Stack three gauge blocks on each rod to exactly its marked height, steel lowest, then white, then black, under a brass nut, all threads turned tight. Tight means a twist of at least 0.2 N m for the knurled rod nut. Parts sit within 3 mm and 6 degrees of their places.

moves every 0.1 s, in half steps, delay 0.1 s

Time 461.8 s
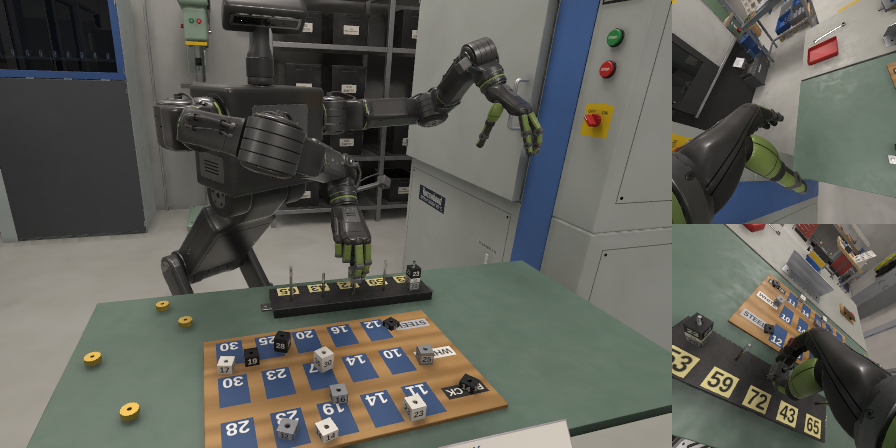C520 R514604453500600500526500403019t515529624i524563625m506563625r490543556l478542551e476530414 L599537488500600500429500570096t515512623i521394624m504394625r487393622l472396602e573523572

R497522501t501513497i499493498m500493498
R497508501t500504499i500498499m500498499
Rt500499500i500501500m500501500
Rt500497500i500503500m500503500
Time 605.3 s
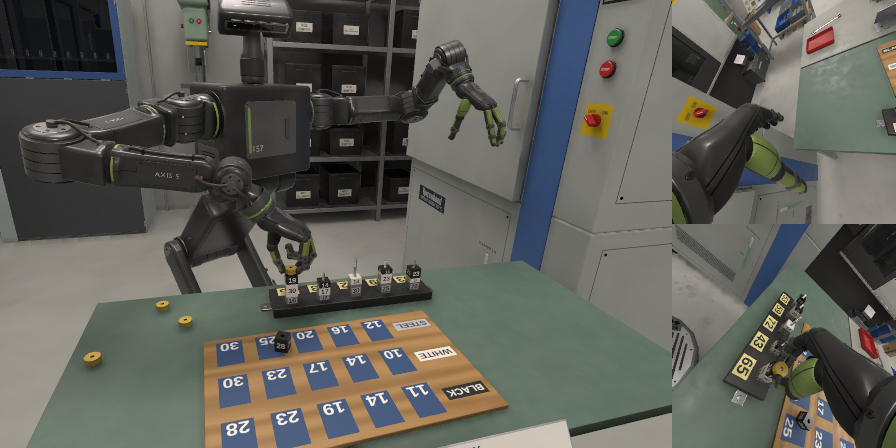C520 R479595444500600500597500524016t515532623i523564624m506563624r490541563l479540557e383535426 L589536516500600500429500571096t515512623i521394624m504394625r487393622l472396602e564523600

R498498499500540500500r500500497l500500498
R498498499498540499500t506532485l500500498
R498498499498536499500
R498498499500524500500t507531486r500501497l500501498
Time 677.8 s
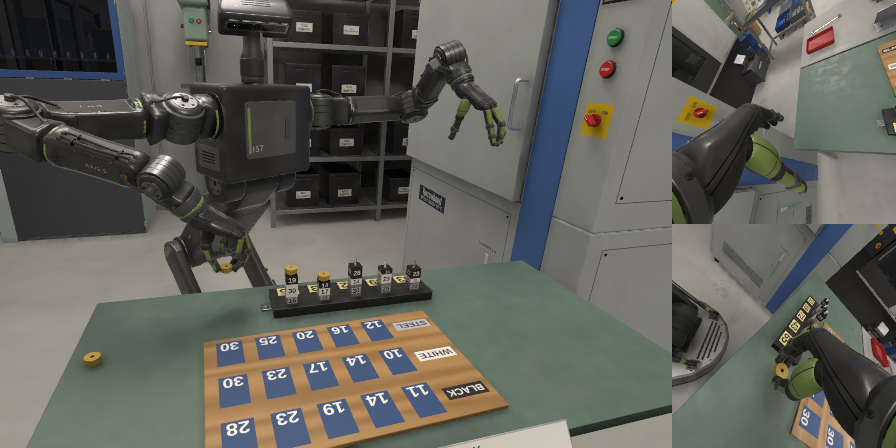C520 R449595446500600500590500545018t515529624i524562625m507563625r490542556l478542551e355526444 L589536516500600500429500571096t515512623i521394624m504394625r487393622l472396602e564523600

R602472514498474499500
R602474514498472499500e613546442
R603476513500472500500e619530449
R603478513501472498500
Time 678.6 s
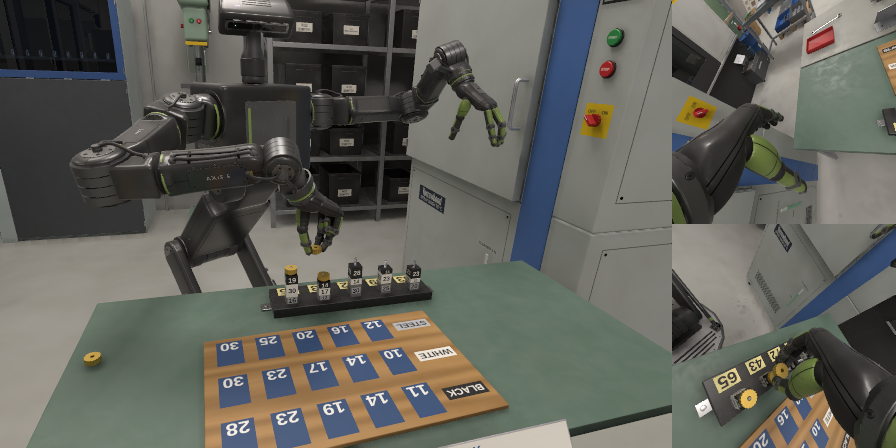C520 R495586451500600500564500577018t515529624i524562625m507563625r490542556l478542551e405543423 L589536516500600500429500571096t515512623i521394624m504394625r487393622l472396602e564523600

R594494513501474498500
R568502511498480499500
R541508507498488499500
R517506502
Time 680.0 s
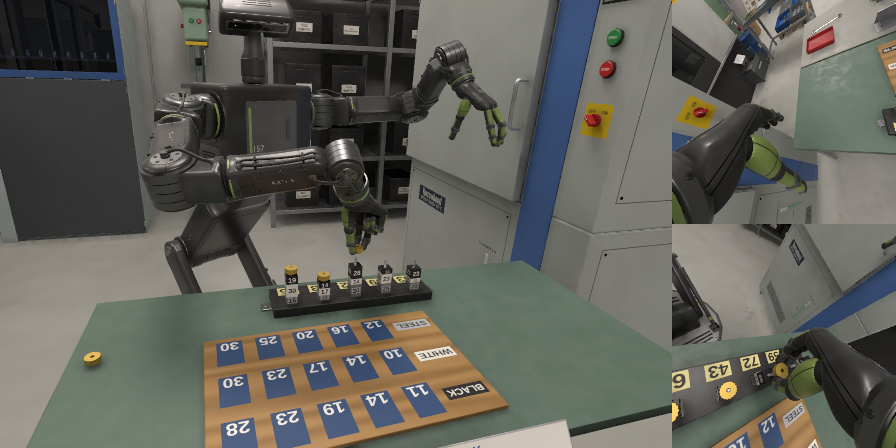C520 R514587453500600500549500587018t515529624i524562625m507563625r490542556l478542551e431545426 L589536516500600500429500571096t515512623i521394624m504394625r487393622l472396602e564523600

R492512498501500494500
R494514499499500493500
R496512500501500494500
R497510501
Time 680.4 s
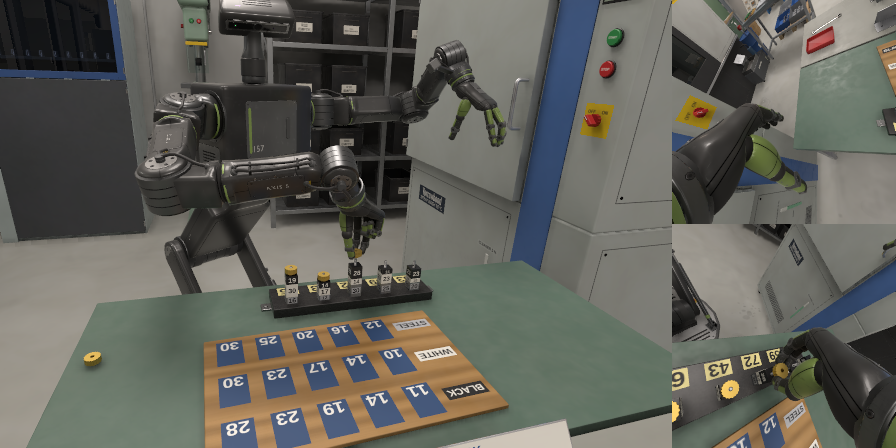C520 R513589453504600500549499587018t515529624i524562625m507563625r490542556l478542551e429547425 L589536516500600500429500571096t515512623i521394624m504394625r487393622l472396602e564523600

R497508501
hold
hold
hold
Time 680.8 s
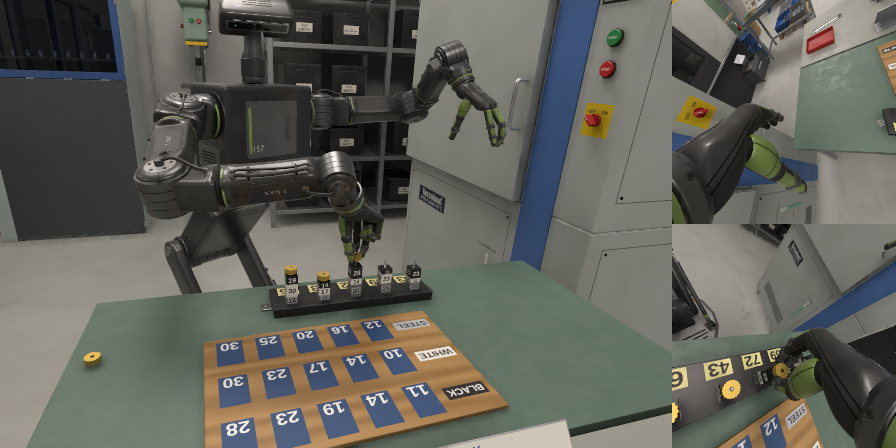C520 R513591453505600500549497587018t515529624i524562625m507563625r490542556l478542551e428548426 L589536516500600500429500571096t515512623i521394624m504394625r487393622l472396602e564523600

R498502499
R498506499499500502500
R497508501499500506500
R497506501498502508500t502516496r500501500
R498502499500518504500t501513497i499495499m499492497e495490496
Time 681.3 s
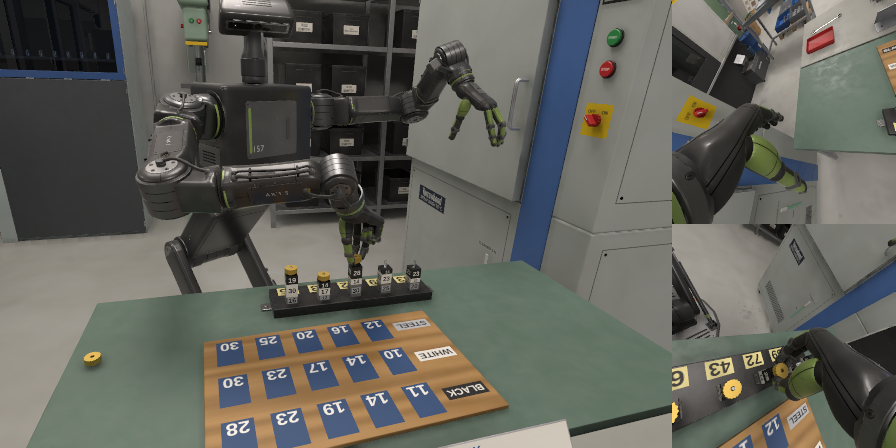C520 R513593453502600500549499587018t515529624i524561625m507563625r490542556l478542551e430548426 L589536516500600500429500571096t515512623i521394624m504394625r487393622l472396602e564523600

R499500497501540503500t501511497i499496499
R497500496500566500500t502510497i499498499m499494497
R497502496498584499500t502508498i499497499m500494498
R497500496500588500500t501507499m500495498
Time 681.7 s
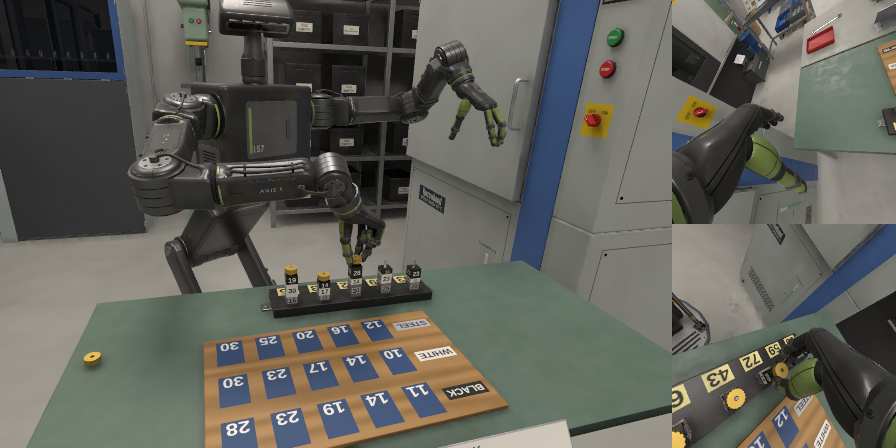C520 R513593453500600500577500563018t515529624i524563625m506563625r490543556l478542551e422547424 L589536516500600500429500571096t515512623i521394624m504394625r487393622l472396602e564523600

R498500499501586498500t501508498i499495499m500493497e474506498
R498502499500586500500t500509498
R498500499500588500500t501509498
R498500499498592499500t501508498m500494498
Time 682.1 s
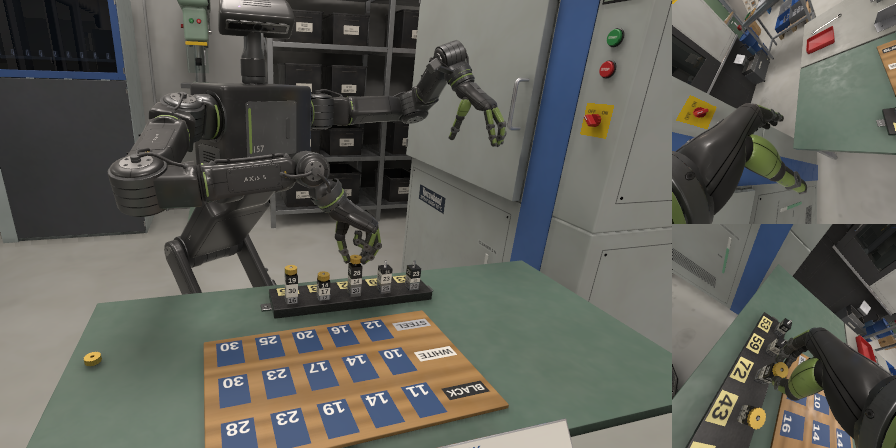C520 R513593453499600500599501512018t515529624i524563625m506563625r490543556l478542551e418547424 L589536516500600500429500571096t515512623i521394624m504394625r487393622l472396602e564523600

R498500499499594497500i499496499
R498500499501594498500m500495498
R498500499500594500500t501508498i499497499
R498500499499580502500t500504499i500499499m500498499
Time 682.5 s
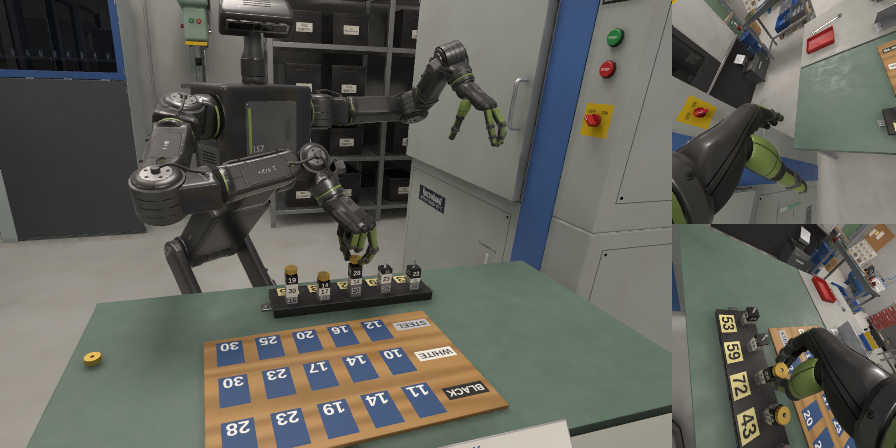C520 R514593453501600500585500447019t515528624i523562625m506562625r490543556l478542551e427553427 L589536516500600500429500571096t515512623i521394624m504394625r487393622l472396602e564523600

R497500501499560502500t501500500i500501500m500501500
R497498501499536502500t501498500i500503500m500503500
R497498501500514500500t501496500i500505500m500505500
R496498500500504500500t500493500i500508500m500508500r500498502l500499501
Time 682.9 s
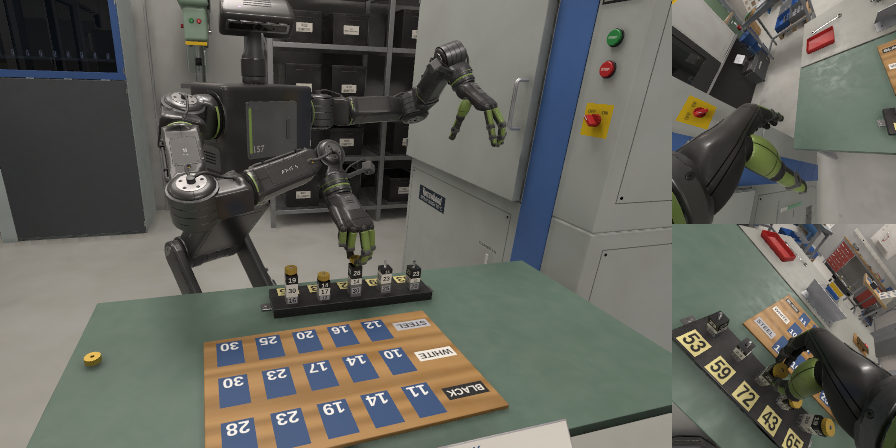C520 R514593453500600500552500415022t515527624i523563625m506564625r490543556l478542551e438557432 L589537516500600500429500571096t515512623i521394624m504394625r487393622l472396602e564523600

Rt500495500r500499504l501498505
Rt500498500l500499504
R499498502500498500500r500499506l501498506
R499498502500482500500
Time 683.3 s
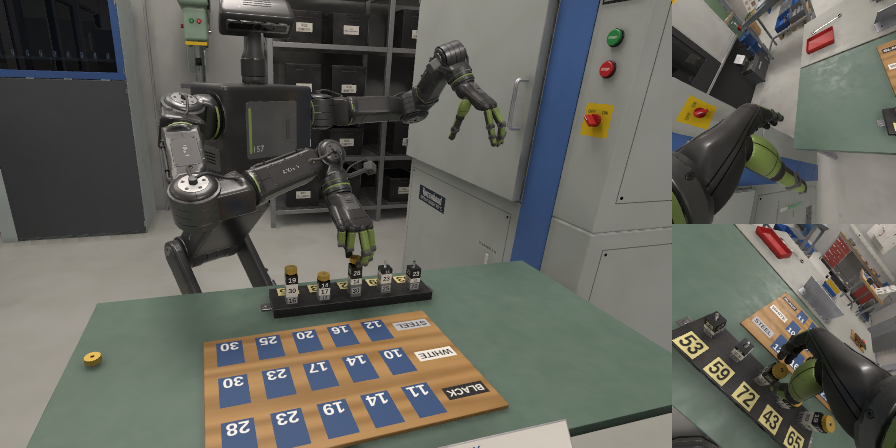C520 R514593453500600500551500414035t515521624i524571625m506572625r490541560l478540555e438557432 L589536516500600500429500571096t515512623i521394624m504394625r487393622l472396602e564523600

R497496501500460500500r500499505e467484481
R496496498500432500500r500500502l500500502
R496498498500406500500r500500502
R496500500500398500500e426472475
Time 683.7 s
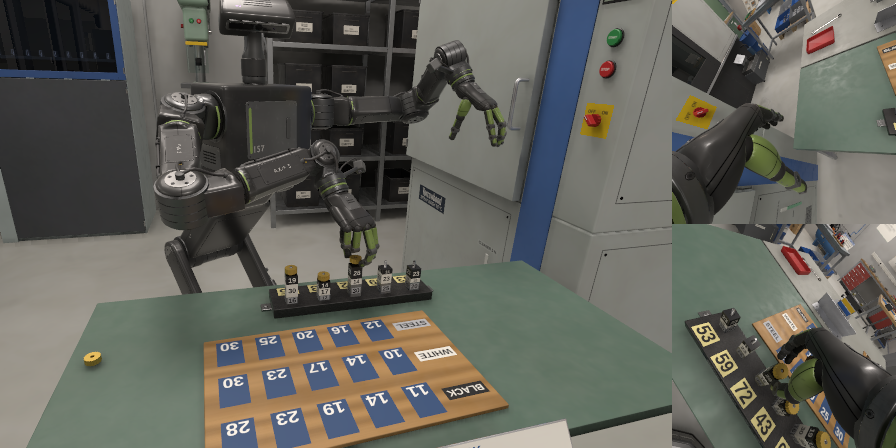C520 R514593453500600500573500432035t515522624i524571625m506572625r490540565l479539559e431554428 L589536516500600500429500571096t515512623i521394624m504394625r487393622l472396602e564523600

R496498500500402500500e443462479
R498498499500408500500
R498498499500412500500
R498498499503416499500
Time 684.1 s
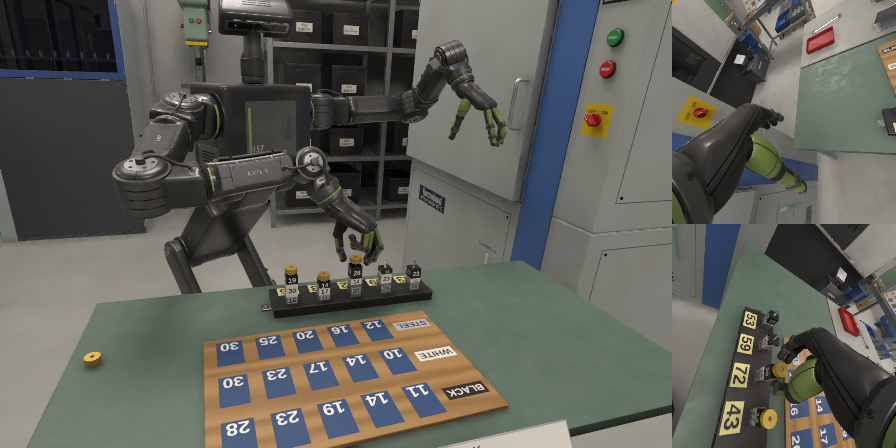C520 R513593453499600499600501499035t515522624i524571625m506572625r490540566l479539559e419547424 L589536516500600500429500571096t515512623i521394624m504394625r487393622l472396602e564523600

R498496499503418499500
R498496499501416498500
R497498501500412500500t500505500i500496500m500496500
R499500502500402500500e566504515
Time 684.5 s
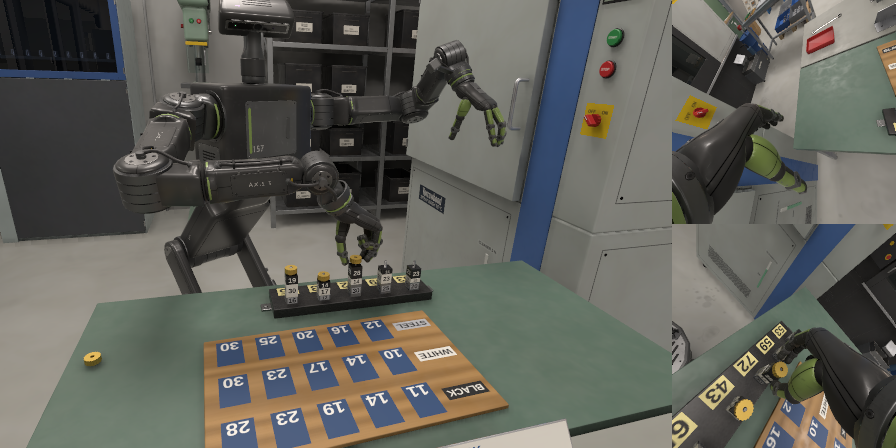C520 R513593452500600500577501564035t515522624i524571625m506572625r490540566l479539559e425546424 L589536516500600500429500571096t515512623i521394624m504394625r487393622l472396602e564523600

R499500502500392500500t500505500m500496500
R499498502500388500500t500504500i500497500m500496500
R499496502501392498500t500504500i500497500m500496500e598484537
R497496501500412500500t500504500i500497500m500496500
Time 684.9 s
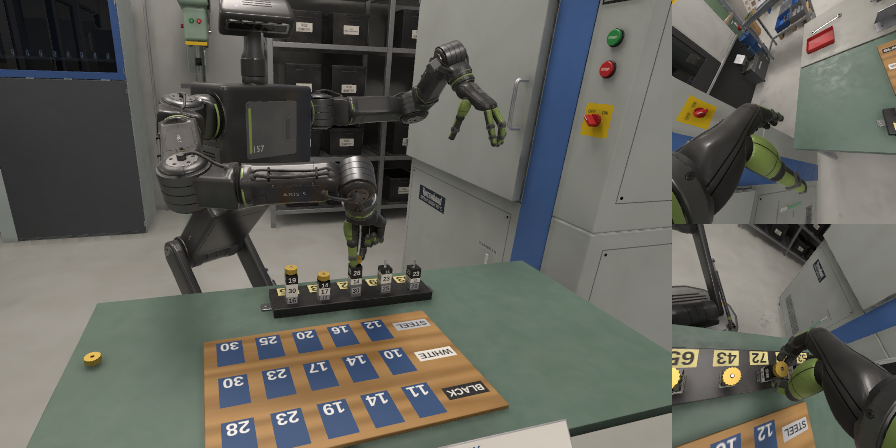C520 R514593453500600500518500598025t515527624i523567625m506567625r490540566l479539559e439546429 L589536516500600500429500571096t515512623i521394624m504394625r487393622l472396602e564523600

R497498501498440499500t500501500i500501500m499500500
R496500500498490499500t500508498i500498500m500498499r500500499l500500499
R496498500497536501500t501515495i499495498m500495497r500500497l501500497
R496498498499574502500t502520494i499492498m500492497e434506470
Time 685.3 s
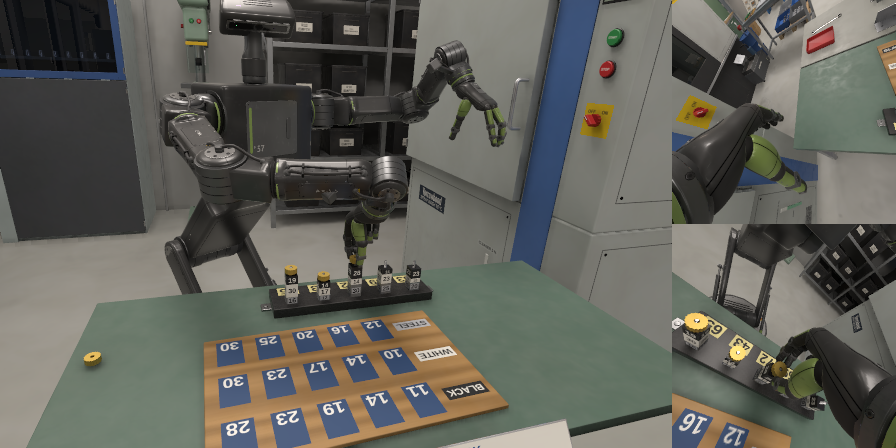C520 R514593453500600500477500597022t515528625i524566625m506564625r490540566l478539559e450544433 L589537516500600500429500571096t515512623i521394624m504394625r487393622l472396602e564523600

R496498500500600500500t503518494r500500497
R495498502501610498500t503518495i499491498m499492498r500500497l501501498
R496498503501610498500l501500498
R496498503501602498500t503517495i499492498r500500497l500500498
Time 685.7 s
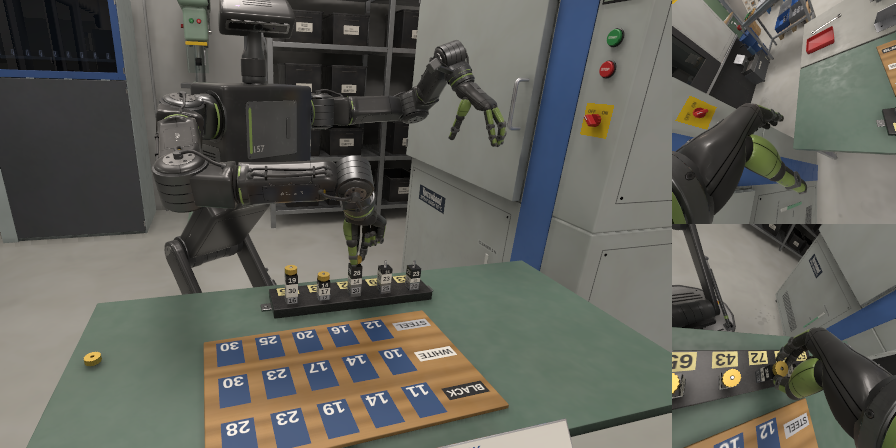C520 R513593452499600500552501586017t514531624i524564625m506563624r490540562l479540556e428546425 L589536516500600500429500571096t515512623i521394624m504394625r487393622l472396602e564523600

R497498501499592497500t504516495i499493498m500494498r500500497l500500498e444484486
R499498502500586500500t503512496i499495498m500495498l500500498e461490492
R499498502500584500500t503511497i499496499m500496499r500501497l500501498
R499498502499584497500t503509498m500497499l500501498
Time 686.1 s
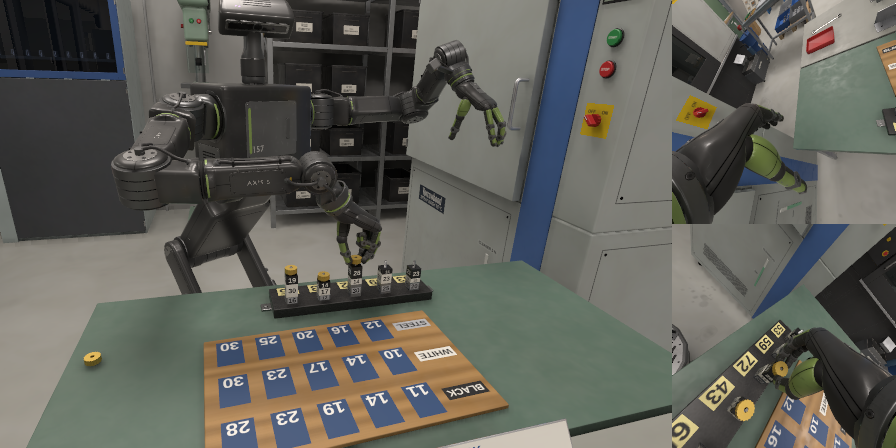C520 R513593453499600500591501541018t514531624i524564625m506563625r490540559l479540553e420544423 L589536516500600500429500571096t515512623i521394624m504394625r487393622l472396602e564523600

R499498502499586497500t503511497
R499498502501590498500r499501499l500501499
R501498503500596500500t503510498
R501498503498604499500
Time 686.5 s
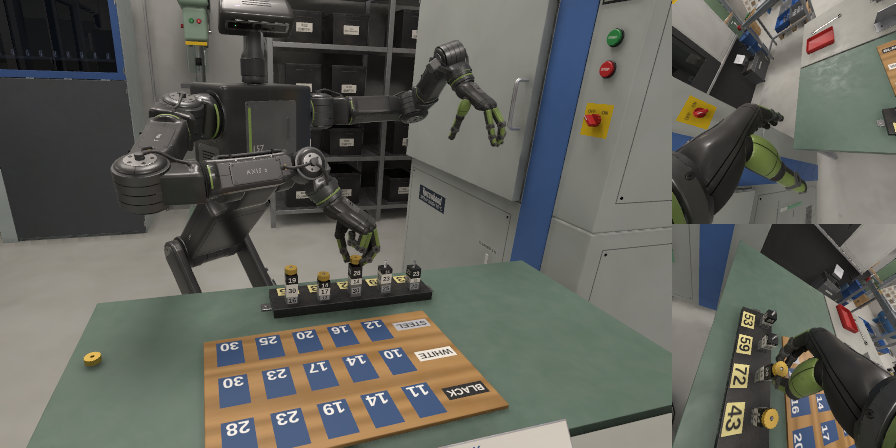C520 R513593453500600501598500478018t514530624i524564625m506563625r490541557l479541551e420547424 L589536516500600500429500571096t515512623i521394624m504394625r487393622l472396602e564523600

R501496503498600499500t502506498i499498499m500498499r500501500
R501496503498582499500t500501500i500500499m500499500r501500500
R502496501498548499500t500499500i500502500m500502500
R500496500499498502500t501497500i500504501m500504500r500499500
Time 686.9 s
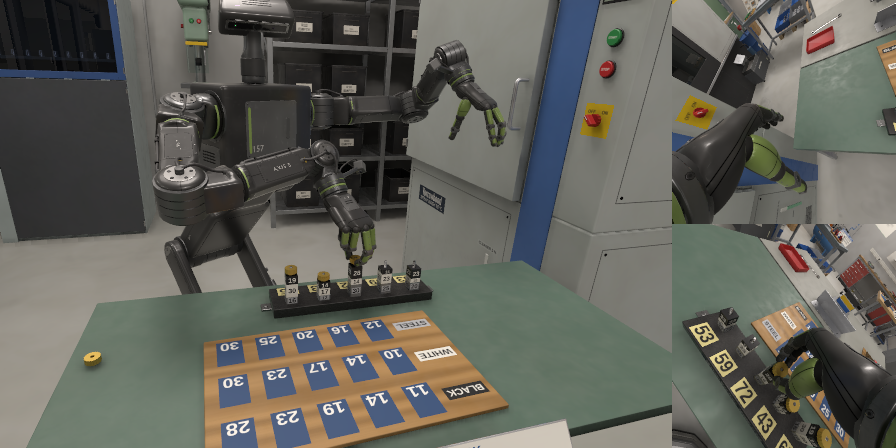C520 R513593453500600500561500421019t514529624i523564625m506563625r490542556l478541551e435553429 L589536516500600500429500571096t515512623i521394624m504394625r487393622l472396602e564523600

R498498499499450502500t501494500i500507501m500507500r500499502l500499501
R495500497499416502500t501493499m500507500e430474470
R494500499500400500500t501495500r500499506l500498505
R496498500500400500500m501502500
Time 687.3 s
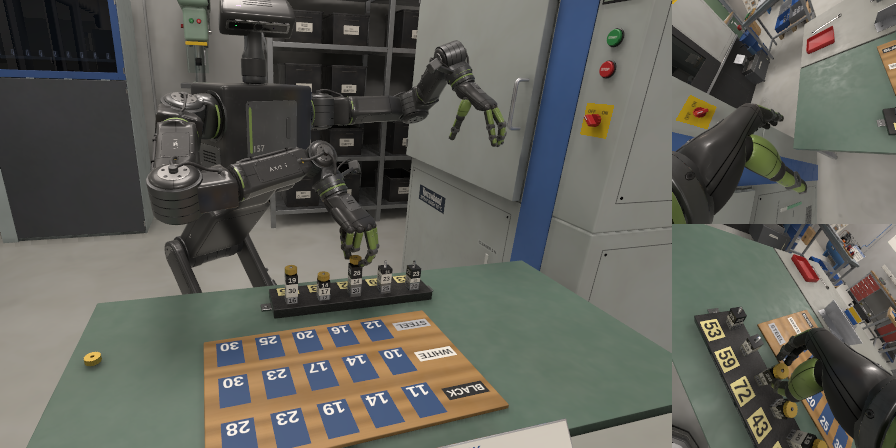C520 R514593453499600500581501441031t514523624i524570625m506570625r490541558l478540552e429551426 L589536516500600500429500571096t515512623i521394624m504394625r487393622l472396602e564523600

R498498499500404500500t501500500e457460483
R498498499500408500500t500501500r500500502l501500502
R499496497501414498500r500500502l501500502
R498496499501416498500r500500502
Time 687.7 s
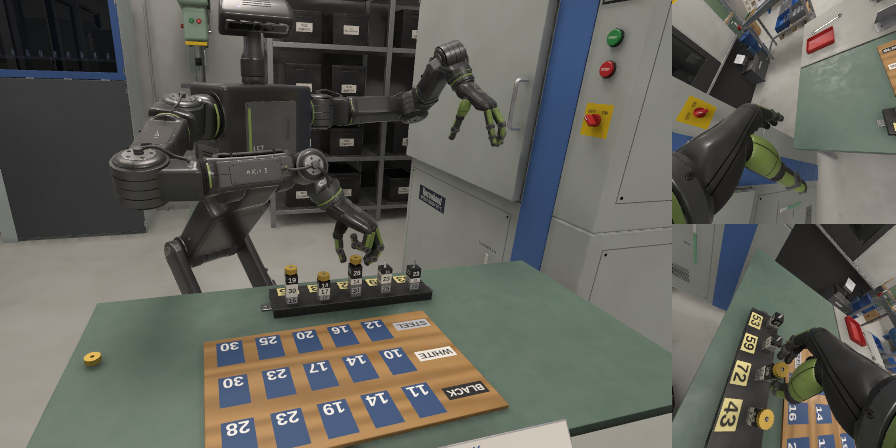C520 R513593453499600499600501508035t515521624i524571625m506572625r490540563l478539556e419543423 L589536516500600500429500571096t515512623i521394624m504394625r487393622l472396602e564523600

R498496499501418498500r500500502l500500502
R497498501500418500500
R497500501500410500500t500505500i500495500m500496500
R499498502500398500500l500500501
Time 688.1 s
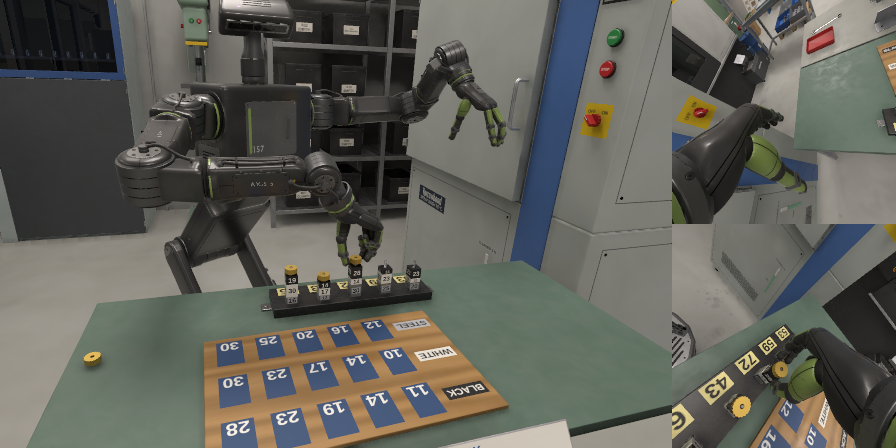C520 R513593453499600499571501570034t515522624i524571625m507572625r490540565l479539559e426544424 L589536516500600500429500571096t515512623i521394624m504394625r487393622l472396602e564523600

R499498502500392500500i500495500m500496500
R500498500500390500500t500504500i500495500m500496500
R498498499500400500500t500504500m500496500
R497498501500422500500t500501500i500499500m500498500
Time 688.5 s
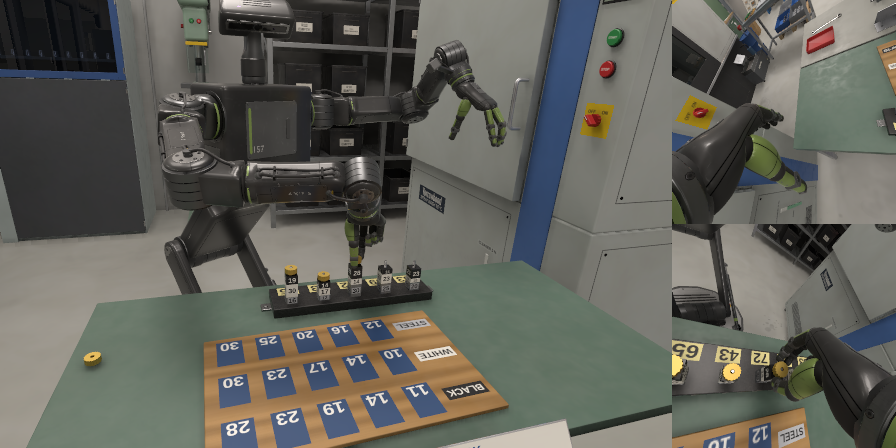C520 R514593453500600500509500600024t515527624i524566626m507567625r490540565l479539560e442545429 L589536516500600500429500571096t515512623i521394624m504394625r487393622l472396602e564523600

Rt500506498i499497499m500498499l500500499
R496498498498514499500t501513496i499493498m499496498r500500497l501500497
R496498498498558499500t501515496m499495498e448504474
R496498500500588500500i499492497
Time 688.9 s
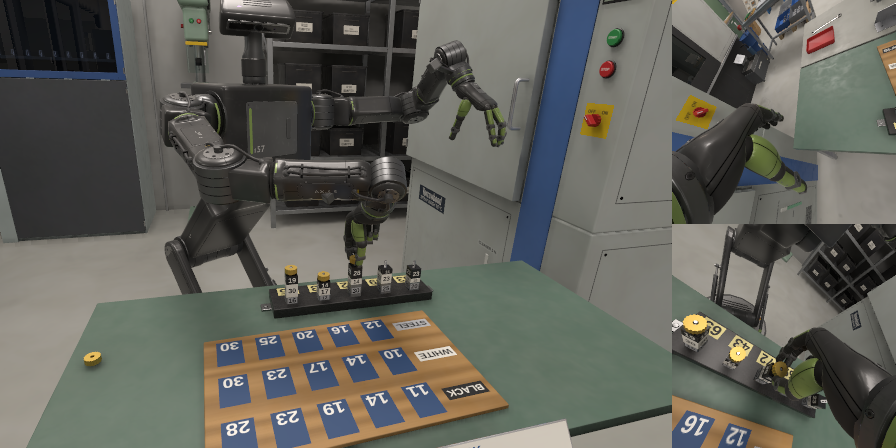C520 R514593453500600500481500598020t515529624i523564625m506564624r491540565l479539559e449544432 L589537516500600500429500571096t515512623i521394624m504394625r487393622l472396602e564523600

R496498500500606500500t502514496i499490497m500494498r500500497l501501497
R497496501500612500500t503516495m500493498e406502469
R497496501501604498500i498490497r500500497
R497496501499594497500r500500497l500500498
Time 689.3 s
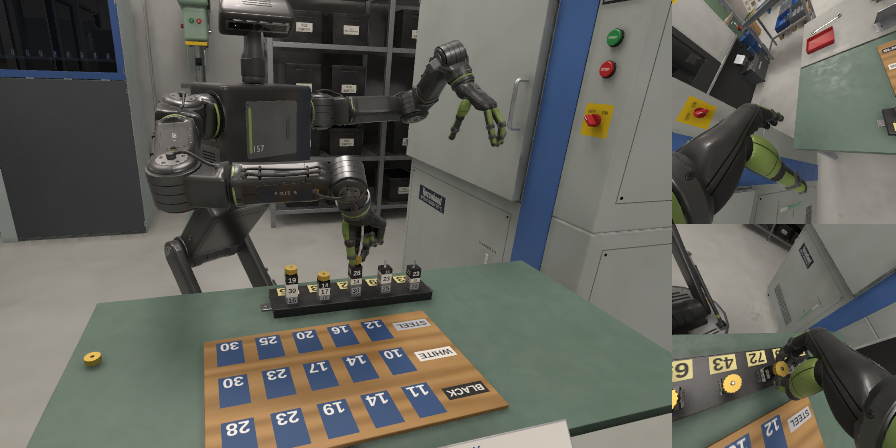C520 R514593453499600499552501585017t514531624i524563625m506563624r491540561l479540555e430545425 L589536516500600500429500571096t515512623i521394624m504394625r487393622l472396602e564523600

R497498501499586497500t503513496i498492497m500495498l500500498
R497498501501584498500t503512497i499492498r499501498l500500498
R497498501500582500500r499501498l500501498e485506499
R499498502500584500500
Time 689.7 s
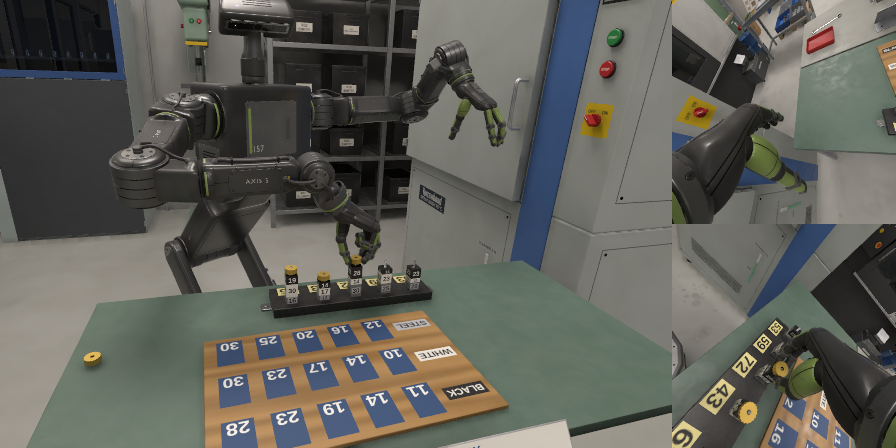C520 R513593453500600499596500528018t514530624i524564625m506563624r490540558l479540552e418544423 L589536516500600500429500571096t515512623i521394624m504394625r487393622l472396602e564523600

R499498502501588498500
R499496502501592498500t504511497i498493498m500496499r500502499l500501499
R499496502501600498500
R500496500500606500500t503510498i498494498m500497499
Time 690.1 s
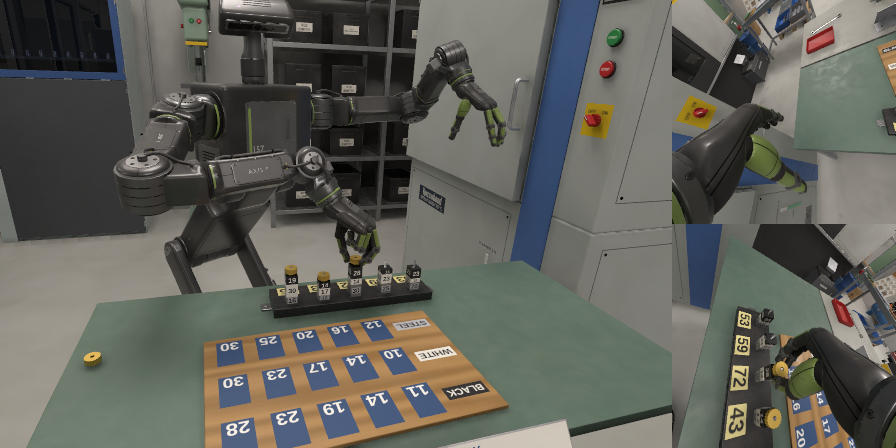C520 R513593453500600500596500472018t514530624i524563625m506563624r490541557l479541551e422547424 L589536516500600500429500571096t515512623i521394624m504394625r487393622l472396602e564523600

R501496503500594500500t501504499i500497499m500499499r500499500
R501496503500572500500t499500500i501500500m500501500l500499501e567512526
R499496502500528500500t500498500i501503500m500503500
R498498499499478502500t501496500i500505500m500504500
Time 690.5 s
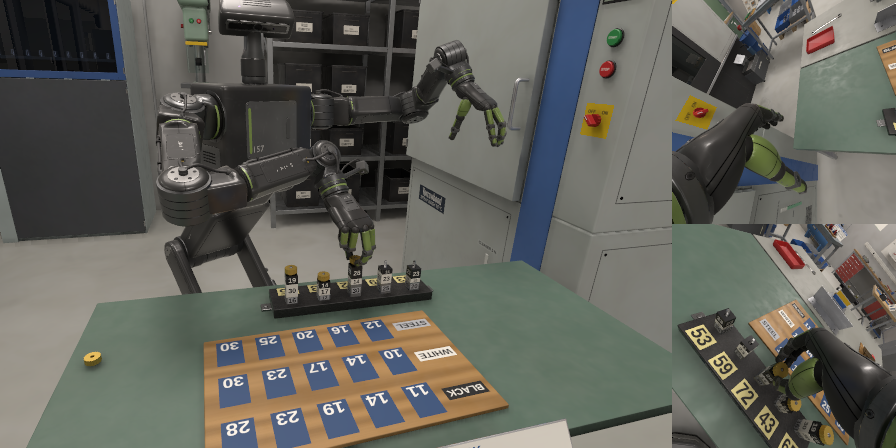C520 R514593453501600500558500418020t514529624i524563625m506564625r490541556l478541551e436553429 L589536516500600500429500571096t515512623i521394624m504394625r487393622l472396602e564523600

R496500498498434504500t501494500i500508500m500507500r500500503l501499502
R495500497499406502500t501494500r500499504l501499504
R495498497500398500500t501496500r500499507l500499503e426470475
R496498500500402500500t501499500i499502500l500499505e445460480
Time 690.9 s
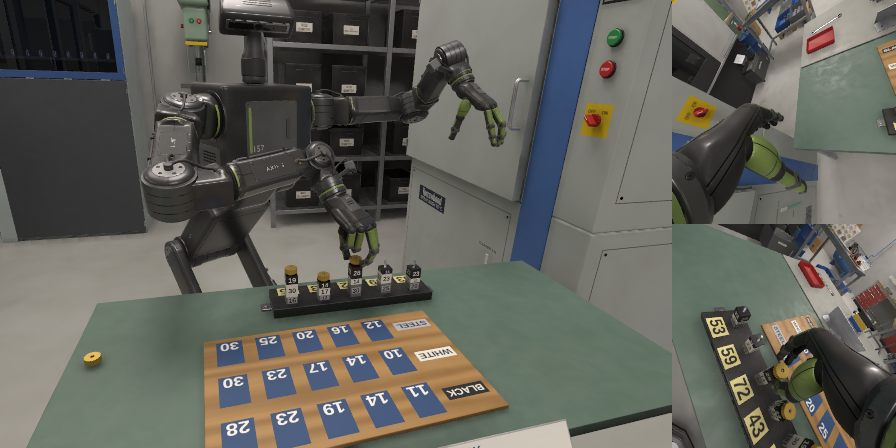C520 R513593453499600500590500456034t515522624i524571625m506571625r490540560l479540554e423548424 L589536516500600500429500571096t515512623i521394624m504394625r487393622l472396602e564523600

R497500501500408500500
R498498499502414501500r500500502l501500504
R499498497502418501500r500500502
R498496499501420498500
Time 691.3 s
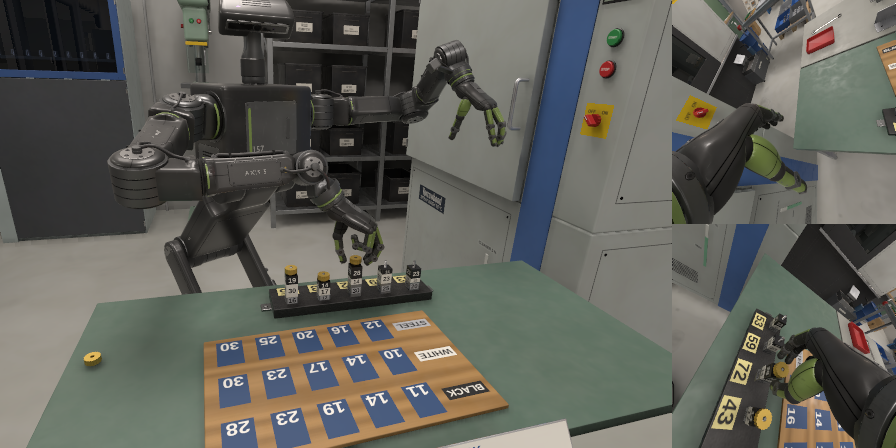C520 R513593453499600499599501514035t515522624i524572625m506572625r490540564l478539558e419543423 L589536516500600500429500571096t515512623i521394624m504394625r487393622l472396602e564523600

R498496499501418498500
R498498499500416500500t500504500i500497500m500497500
R497500501500408500500t500505500i500495500m500496500
R499498502500396500500
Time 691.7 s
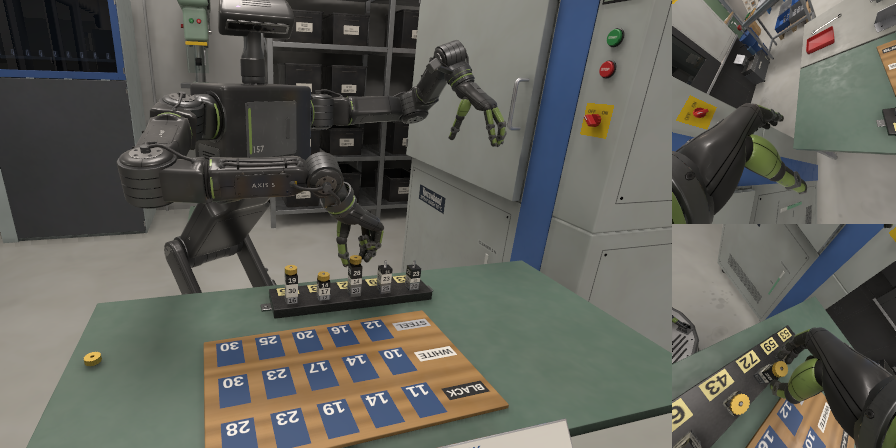C520 R513593452499600499573501568034t515522624i523572625m506571625r490540566l479539559e424544424 L589536516500600500429500571096t515512623i521394624m504394625r487393622l472396602e564523600

R499498502500390500500t500504500i500495500m500496500
R499498502500390500500t500504500i500495500m500496500
R499498502500406500500t500504500m500496500
R497498501500430500500t500501500i500499500m501500500e567482531
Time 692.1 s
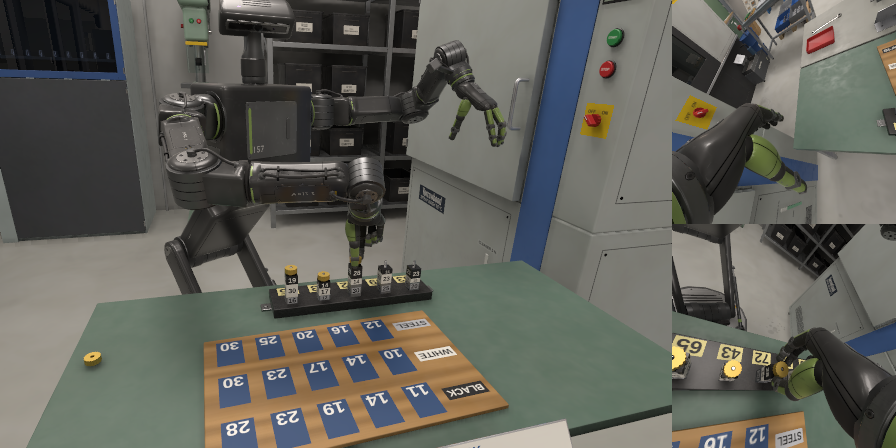C520 R514593453500600500503500600023t515528624i523565625m506566625r490540566l479539559e443545430 L589537516500600500429500571096t515512623i521394624m504394625r487393622l472396602e564523600

R496498498498460499500t500509497i500497499m500498499r500501499l500500499
Rt501517495i499494498m500495498r500500497l500500497
Ri499493498
R497498501499500502500m500495498r500500497
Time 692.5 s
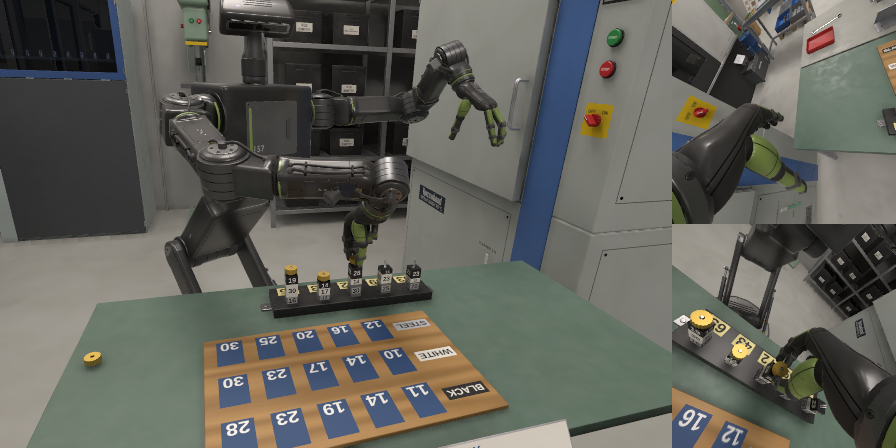C520 R514593452500600500469500595018t516530624i524564625m506564624r490540564l479539558e451542434 L589536516500600500429500571096t515512623i521394624m504394625r487393622l472396602e564523600

Ri499493497r500500497l501501498
Rt501517495i499490497m500493498l501501498
Rt501516495i499491497m500494498r500500497l501501498
R496496500498518499500i499491498r500500497l500500498
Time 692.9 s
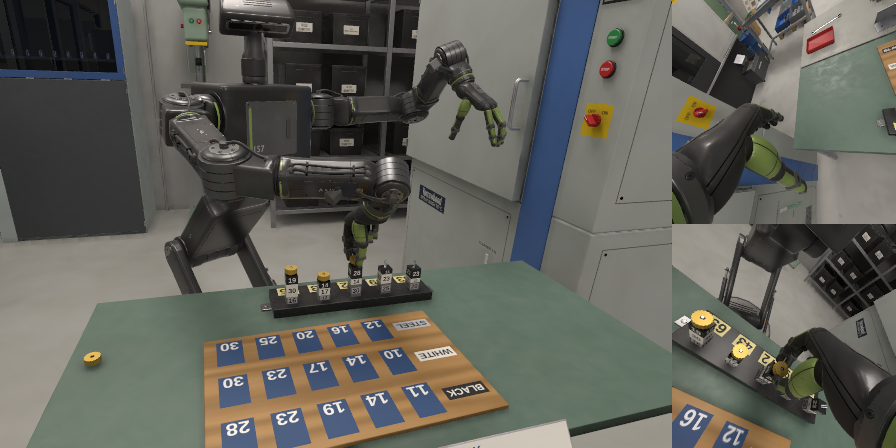C520 R514593453499600500469500595018t516530624i524564625m506563624r490540561l479540555e452542434 L589536516500600500429500571096t515512623i521394624m504394625r487393622l472396602e564523600

R496494500498544499500
R494494499501572498500t501515495i498493498r500501498l500500498
R494494499501596498500t502514496m500495498l500501498
R496494500501608498500t503513496i499494498e406504465
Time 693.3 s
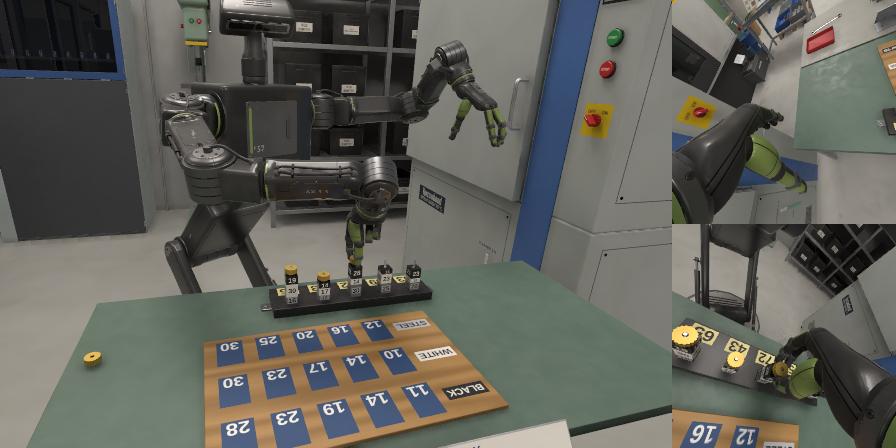C520 R513593452500600499509501600018t514531624i524563625m506564624r491540558l479540553e438545428 L589537516500600500429500571096t515512623i521394624m504394625r487393622l472396602e564523600

R496496500501610498500r499501499
R497494501501602498500t504512497r499501499l500501499
R497494501501590498500
R497496501501584498500m499494498r500501499
